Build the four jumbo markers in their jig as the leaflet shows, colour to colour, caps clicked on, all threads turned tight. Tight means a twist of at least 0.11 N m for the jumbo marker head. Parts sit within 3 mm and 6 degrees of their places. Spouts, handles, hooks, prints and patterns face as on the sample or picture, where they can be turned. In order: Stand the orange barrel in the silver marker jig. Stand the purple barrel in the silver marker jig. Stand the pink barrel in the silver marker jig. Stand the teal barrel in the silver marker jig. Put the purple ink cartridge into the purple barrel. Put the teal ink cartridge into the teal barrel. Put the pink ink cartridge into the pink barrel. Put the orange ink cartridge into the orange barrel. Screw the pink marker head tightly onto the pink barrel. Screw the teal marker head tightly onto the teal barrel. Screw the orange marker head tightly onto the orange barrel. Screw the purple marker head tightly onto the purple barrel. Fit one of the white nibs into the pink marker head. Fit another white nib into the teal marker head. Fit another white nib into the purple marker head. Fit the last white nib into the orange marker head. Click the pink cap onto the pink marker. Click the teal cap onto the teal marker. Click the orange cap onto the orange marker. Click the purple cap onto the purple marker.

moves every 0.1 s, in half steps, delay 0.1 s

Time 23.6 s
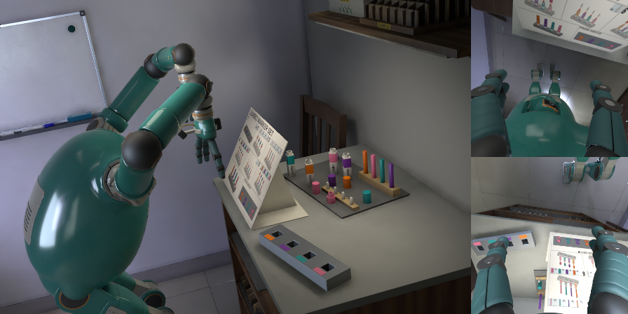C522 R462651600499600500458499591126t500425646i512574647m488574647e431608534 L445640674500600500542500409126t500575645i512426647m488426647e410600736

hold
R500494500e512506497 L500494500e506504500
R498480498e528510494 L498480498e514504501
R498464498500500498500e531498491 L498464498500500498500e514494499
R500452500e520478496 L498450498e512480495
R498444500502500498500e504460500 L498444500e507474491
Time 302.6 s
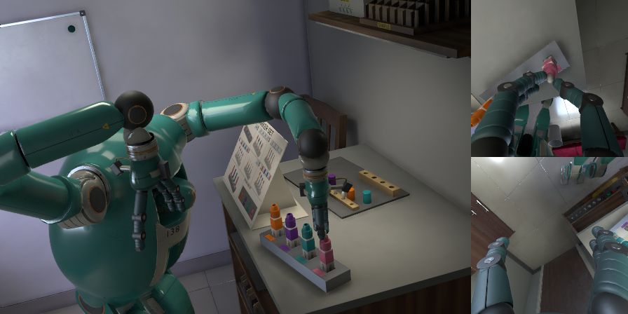C522 R446628478500600501537499593126t500425646i512574647m488574647e375582456 L531676537500600501489501401017t500515646i512487647m488475646e517614609

Lm500499500
Li500497499m500503500
Lm500505500
Lm500506500
L500498500
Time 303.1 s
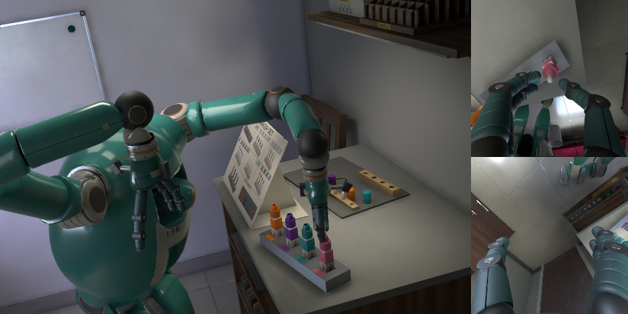C522 R446628478500600501537499593126t500425646i512574647m488574647e375582456 L531676537500600501489501401030t500523646i512479646m488475646e517614609

L500488500
L500474502500498500500
L498470520500492500500
L495476552500484500500
L492488580500478500500
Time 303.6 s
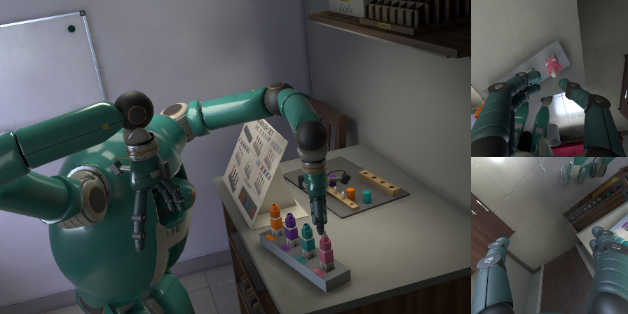C522 R446628477500600501537499593126t500425646i512574647m488574647e375582456 L530671540500600501493501400028t500523646i512478646m488478646e517611611

L491504596500474500500
L494516601500472502500e502492601
L504520603500472502500
L514520603502472500500
L521520599502472500500
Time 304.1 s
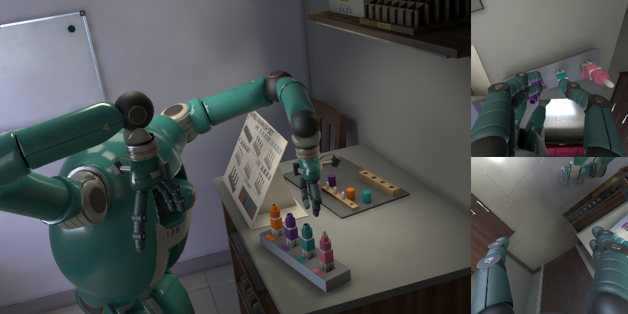C522 R446628478500600501537499593126t500425646i512574647m488574647e376582456 L529674566501600500517500402028t500523646i512478646m488478646e518609636

L527522598500472502500
L534522598500472500500
L540522597502472500500
L543522593502472500500
L545520592500472500500e473500556
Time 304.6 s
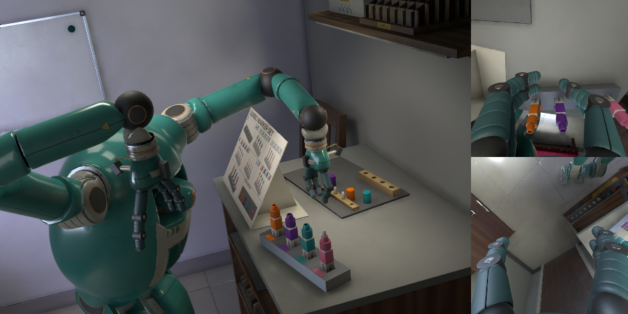C522 R446628478500600501537499593126t500425646i512574647m488574647e376582456 L538679593500600501542501409028t500523646i512478646m488478646e513611659

L545520592500472500500e472500553
L545522592500472500500e473502547
L545524592502472500500e477504538
L546524590500474498500
L544528590500474498500
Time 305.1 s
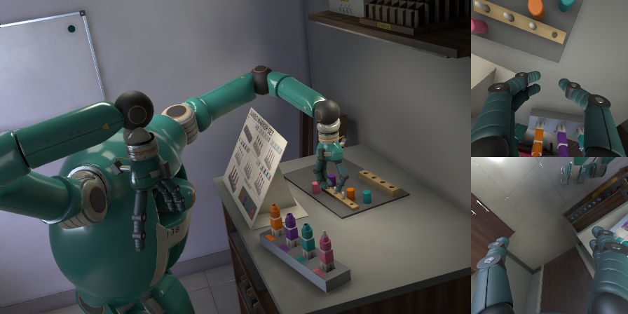C522 R446628478500600501537499593126t500425646i512574647m488574647e375582456 L550685618499600501565501424028t500523646i512478646m488478646e506611673

L538530580502476500500
L531530562502478500500
L521528542500484498500
L510524521500492498500
L503518507500496500500
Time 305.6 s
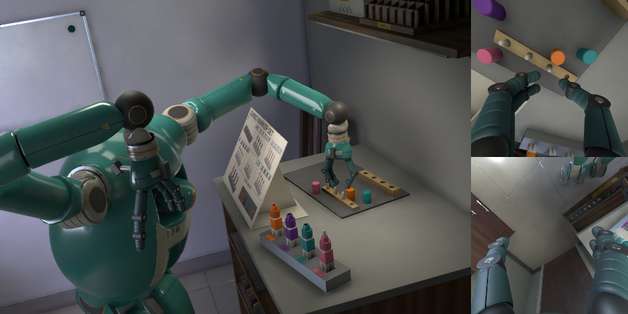C522 R446628478500600501537499593126t500425646i512574647m488574647e375582456 L558693635500600501578501437028t500523646i512478646m488478646e502614678

L502512500
L500506498
L500504498
hold
hold
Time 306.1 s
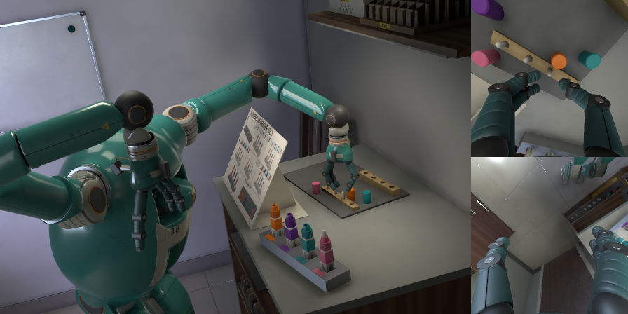C522 R446628478500600501537499593126t500425646i512574647m488574647e375582456 L558695635499600501578501438028t500523646i512478646m488478646e503615678

hold
L498512500t500495499i500504500m500504500
L498524500
L498530500i500504500m500504500
L500526500t500491497i500506498m500506498
L500518500t500499500i500501500m500501500
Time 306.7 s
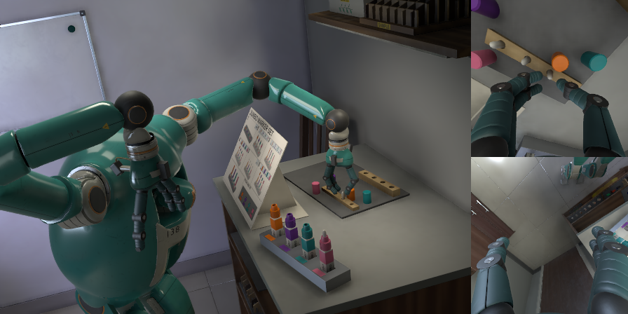C522 R446628478500600501537499593126t500425646i512574647m488574647e375582456 L558699635499600501578501438021t500519645i512482646m488482646e503617677

L500512500t500492497i500506498m500506498
L500506500t500503501i500498501m500498501
Li500498501m500499501
Lt500505502
Lm500499501
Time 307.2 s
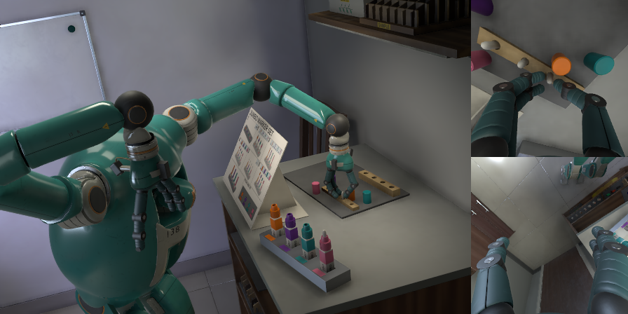C522 R446628478500600501537499593126t500425646i512574647m488574647e375582456 L558702635499600501578501438015t500516644i512484646m488484646e504618677

Lt500493501i500507501m500495501
Li500507500
Lt500494500m500496500
hold
Li500502500
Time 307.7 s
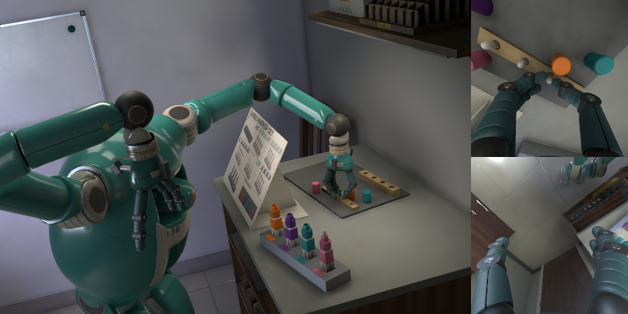C522 R446628478500600501537499593126t500425646i512574647m488574647e375582456 L558702635499600501578501438011t500511646i512489647m488479647e504618677

Lt500498500i500504500
Lt500498499i500505499
Lt500497499i500506499
Li500506498
Li500505497
